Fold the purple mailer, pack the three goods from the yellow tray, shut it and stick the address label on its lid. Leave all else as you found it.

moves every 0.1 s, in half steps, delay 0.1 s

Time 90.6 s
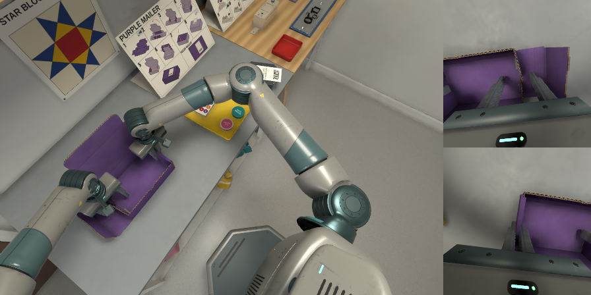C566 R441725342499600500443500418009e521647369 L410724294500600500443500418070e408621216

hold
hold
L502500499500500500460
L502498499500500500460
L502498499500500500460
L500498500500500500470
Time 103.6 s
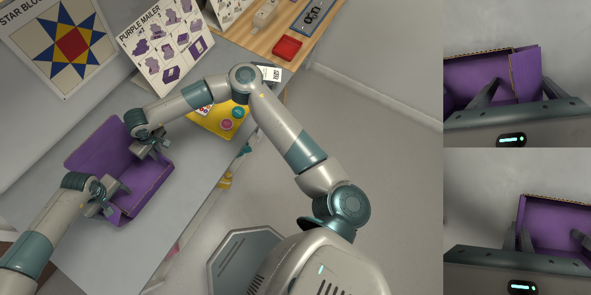C566 R441725341499600500443500418009e521647369 L409726294500600501443500418104e407625215

L516464520534500475500
L518452524547500466500
L518448524554500461500
L513450515558500461500
L506454506558500461500
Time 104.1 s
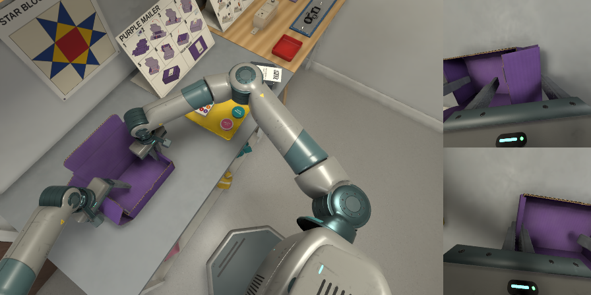C566 R441725341499600500443500418009e522647369 L412719298518595525445530422104e402630202

L499458498558500461500e478596375
L496460493558500461500e486606384
L494460492559500458500e494610395
L493462490555498460500
L493470493541498472500
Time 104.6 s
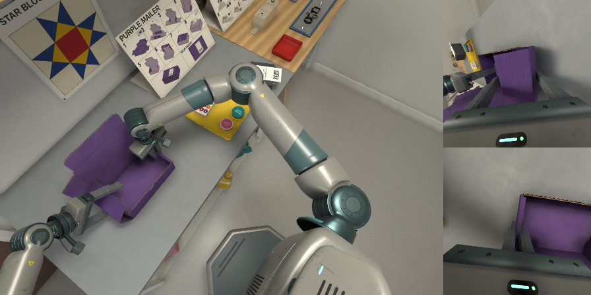C566 R441725341499600500443500418009e522648369 L412712298541570558460571442104e398648177

hold
hold
hold
hold
hold
L503498501500500500466
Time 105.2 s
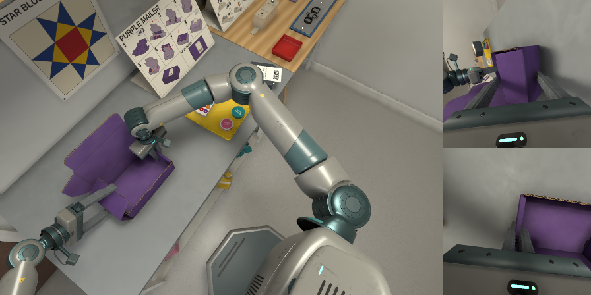C566 R441725341499600500443499418009e522648369 L411709297546558567467582453104e398658169

hold
hold
hold
L504508502490500507500
L503522501470502520500
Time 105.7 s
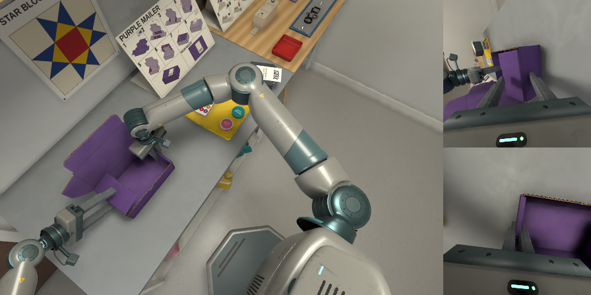C566 R441725341500600500443500418009e521647369 L410709297546558567467582453070e398658169

L500526500462502526500
L498518501469500521500
L497510499
hold
hold
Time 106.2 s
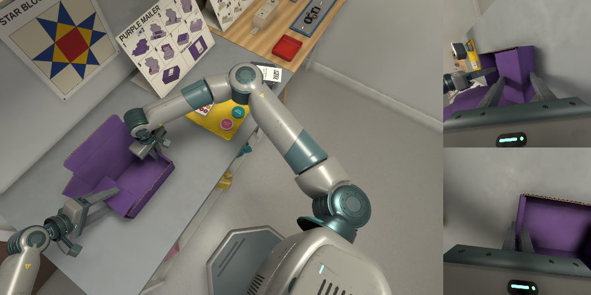C566 R441725341499600500443500418009e521647369 L410712297539573555458568440070e398649176

hold
hold
L503498501501500502475
hold
L503498501
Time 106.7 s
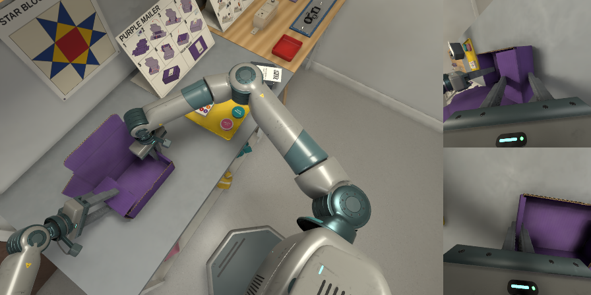C566 R441725341499600500443500418009e521647369 L410713297538574555458567439048e398648176

L503498501500500500500
L504500502497500502500
L507506503480500513500
L509512506460500527500e508422586
L510518508444500538500e517394626
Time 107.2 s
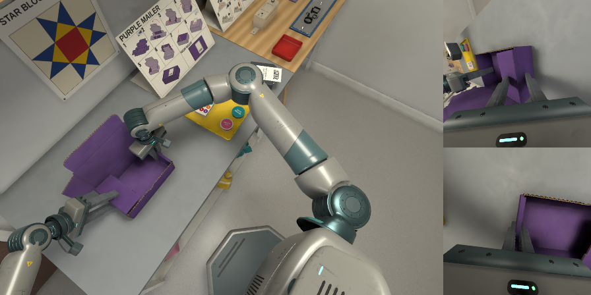C566 R441725341500600501443500418009e521647369 L410713297536578551455563436046e398647177

L508522509436500545500e530386656
L504526507433500548500
L503530505435500546500
L500536500448500537500
L497540495463500527500
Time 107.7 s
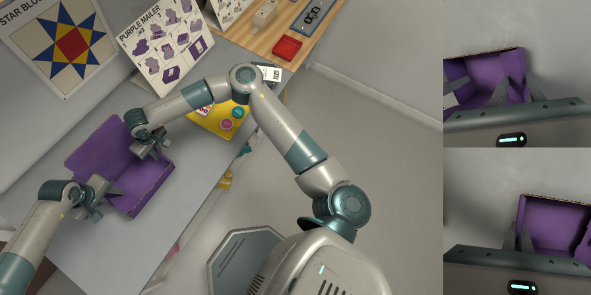C566 R441725341500600501443500418009e521647369 L411718298509599513444516419046e403627204

L489536483478500517500
L483528475
L484516477
hold
hold
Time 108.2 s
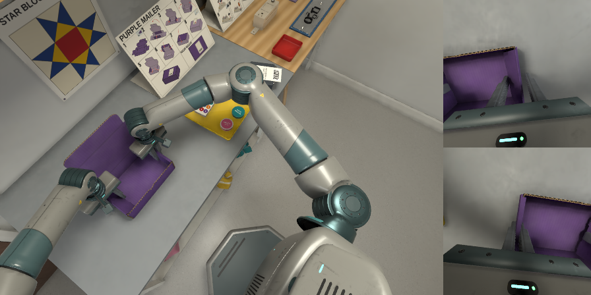C566 R441725341499600500443500418009e521647369 L409723295500600500443500418046e407625215

hold
hold
L501500497500500500460
L501500497500500500460
L499500496500500500471
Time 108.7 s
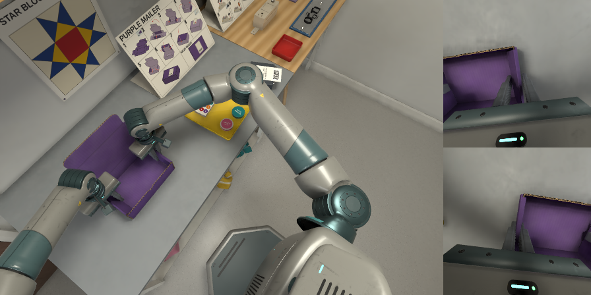C566 R441725341499600500443499418009e521647369 L409724295500600500443500418018e407625215

hold
L504500502
L504504502
L504510502
L504516502
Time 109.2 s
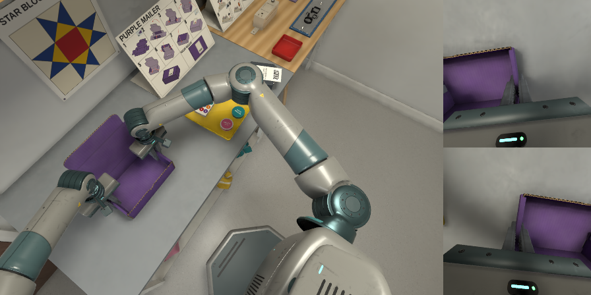C566 R441725341499600500443500418009e521647369 L408724294500600500443500418008e407625215

L504524502e501512512
L504530502e500516514
L504538502
L504544502
R501504497 L504538502
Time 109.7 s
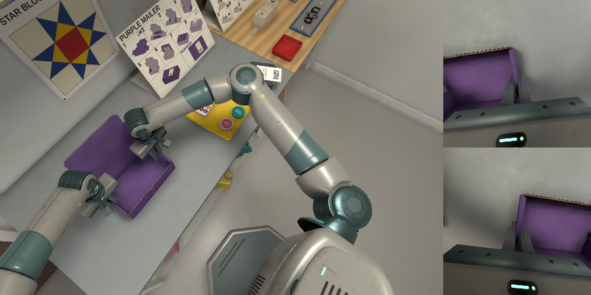C566 R441725341499600500443500418009e521648368 L408724294500600500443500418008e407625215

L504522502
L504510502
L504508502
hold
hold
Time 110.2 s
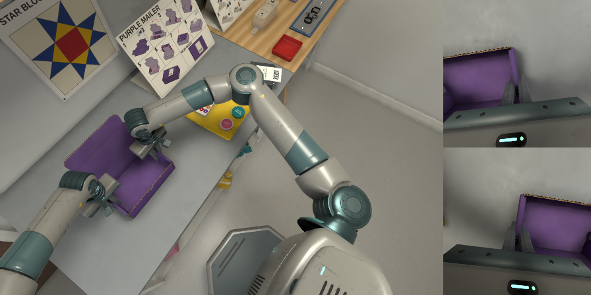C566 R441725341499600500443500418009e521648368 L408725294499600500443500418008e407625215

hold
R502504499499500498511 L504508502499500498512
hold
L503504501
L504498499500500500497
hold
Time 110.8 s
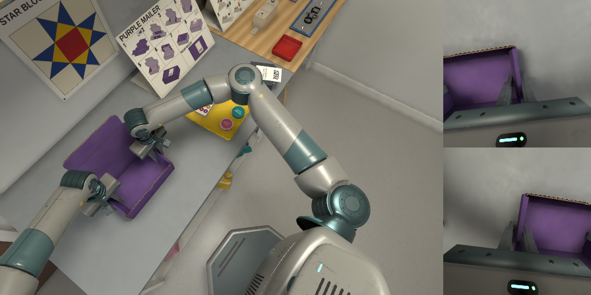C566 R441727342500600500443500418020e521648368 L408726295500600499443500418020e407626216

hold
R502482499 L502482499
R502454499498500501500 L503454498502500499500
R502426496 L503424498
R504408495498500504500 L507406496503498498503e509456482
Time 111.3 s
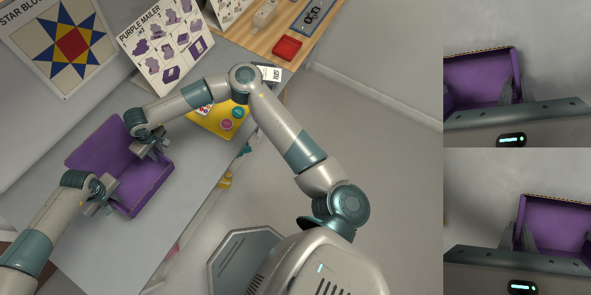C566 R441724341500600500443500418020e521647368 L408724295500600500443500418018e407625215

R507412500496500505500 L504410492505498497500
R511432509492500506500 L497428485508498494500
R513464515490498507500 L492460484510500493497
R509496510 L491494487
R509524510 L493518490
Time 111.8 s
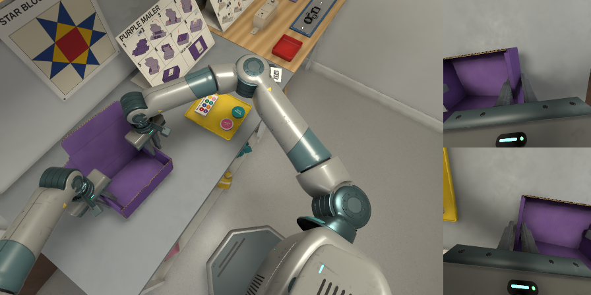C566 R442709341496600495443494418021e526640370 L409709293502600504443504418022e408617208

R509538510 L494530492
R509538510 L496528491
L496518491
hold
hold
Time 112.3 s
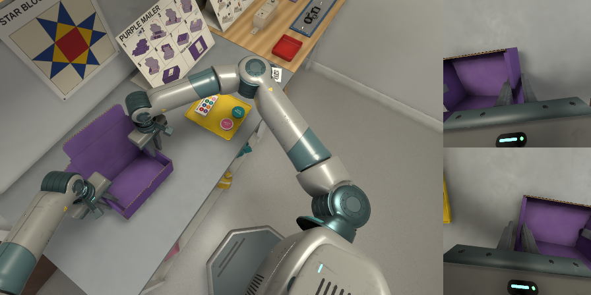C566 R442713341494600492444490418023e527644372 L408714293503600504443505418022e406620208

hold
hold
R508514509 L496508493
R505520504508502494500 L498516497500500500500
R502516499512502492500 L501524502497500502500
R498504494513500491500 L503526505493500504500
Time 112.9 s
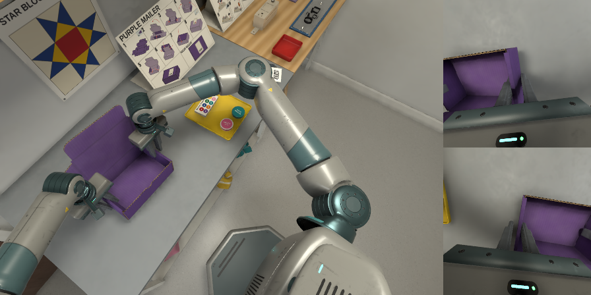C566 R442714341495600493444491418022e527644372 L409715293503600504443505418022e406621208

R498486494 L506528506493500504496
R498470494 L506532506493500504500
R499464496 L507528503
L506518501
hold
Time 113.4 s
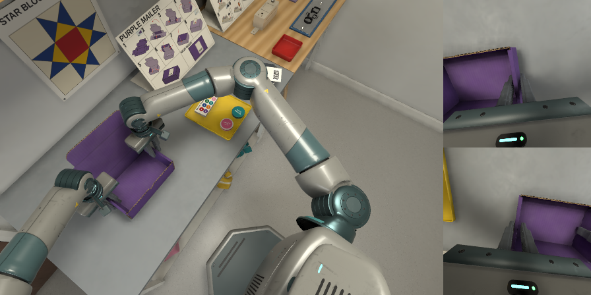C566 R441712341498600498443498418020e523641369 L409721294500600500443500418017e407623214

hold
L500498500500500500503
hold
L502498499
R502492499 L502502499500500500497
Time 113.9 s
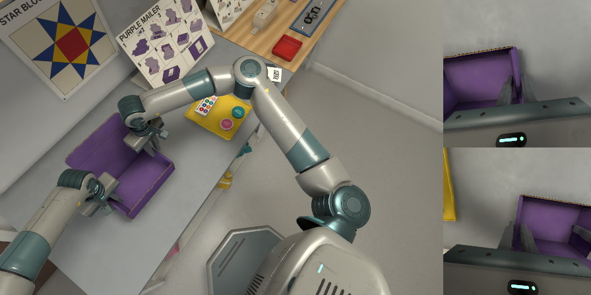C566 R441711341499600498443498418020e523641369 L409722294500600500443500418021e407624214

R503480498 L502512496
R504472499 L499518496
hold
hold
R502494499
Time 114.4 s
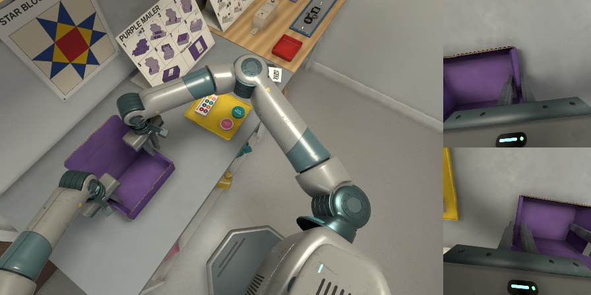C566 R441708341498600498443498418020e524639369 L409725294500600500443500418018e406625214

R502496499
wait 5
R504498499
hold
R504496499
hold
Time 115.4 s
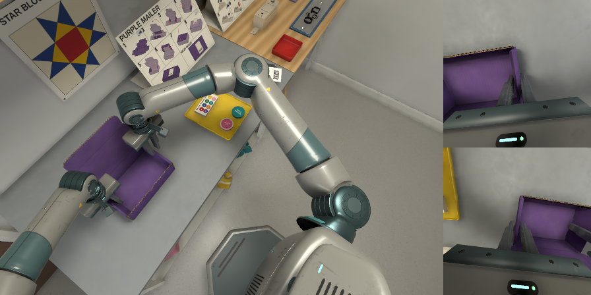C566 R442707341499600498443498418020e524639369 L409725294500600500443500418018e406625214

hold
hold
L502498499500500500491
L502498499500500500491
L503498498500500500493
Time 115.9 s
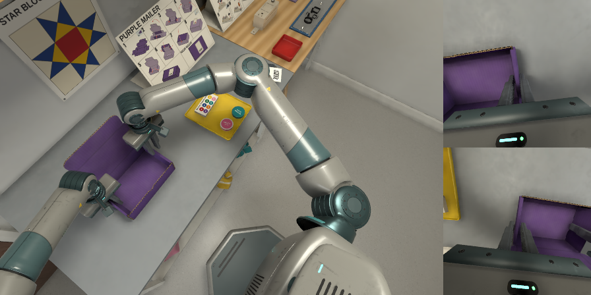C566 R442707341499600498443498418020e524639369 L409725294500600500443500418012e406625214

L503498498500500500494
L502498499500500500495
L502498499
hold
L502504499
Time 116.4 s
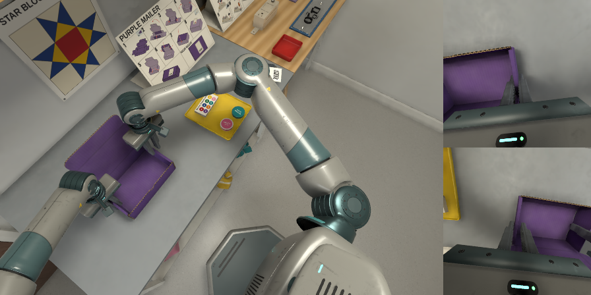C566 R442707341499600498443498418020e524639369 L409725294500600500443500418008e406625214

L502510499
L502518499
L502526499
L502532499
L502540499
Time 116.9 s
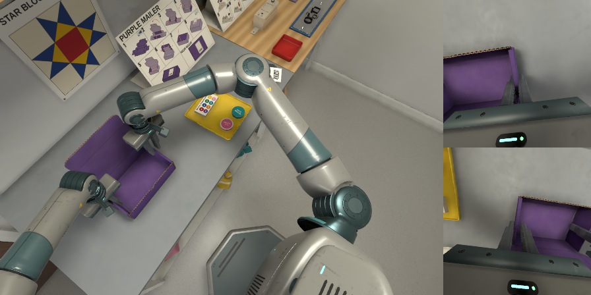C566 R442707340498600498444498418020e524639369 L409725294500600500443500418008e406626215

L502546499
L502550499
L502546499
L502536496
L502520496
